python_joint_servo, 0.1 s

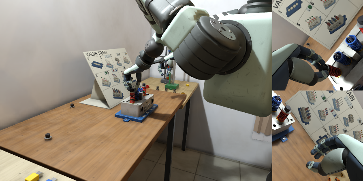R joints 134 49 42 112 35 -3 -58, 520 -208 156, 0 0 -100, 87 50 0, 15, tips 12 26 105, 20 53 105, 6 53 105, -9 34 55. L joints 130 2 54 117 66 7 35, 471 60 129, 1 0 -100, -95 -30 -1, 12, tips 13 -27 104, 20 -50 105, 5 -52 104, -8 -35 51. Torso joints 714. Base. Camera -137 584 350, 72 -64 -27, -66 -75 3
right.servo_j([2.341, 0.854, 0.729, 1.952, 0.616, -0.046, -1.014])
right.gripper.move(0.015)
right.move_thumb(0.012, 0.026, 0.105)
right.move_index(0.020, 0.053, 0.105)
right.move_middle(0.006, 0.053, 0.105)
right.move_ring(-0.009, 0.034, 0.055)
left.servo_j([2.277, 0.036, 0.943, 2.033, 1.145, 0.131, 0.615])
left.gripper.move(0.012)
left.move_thumb(0.013, -0.027, 0.104)
left.move_index(0.020, -0.050, 0.105)
left.move_middle(0.005, -0.052, 0.104)
left.move_ring(-0.008, -0.035, 0.051)
torso.move(0.714)
base.move(0.000, 0.000, 0.000)

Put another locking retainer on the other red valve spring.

right.move_index(0.020, 0.054, 0.105)
right.move_middle(0.005, 0.053, 0.105)
left.servo_j([2.278, 0.029, 0.948, 2.034, 1.149, 0.127, 0.624])
left.gripper.move(0.013)
left.move_thumb(0.013, -0.026, 0.104)
left.move_index(0.020, -0.051, 0.105)
left.move_middle(0.005, -0.053, 0.104)
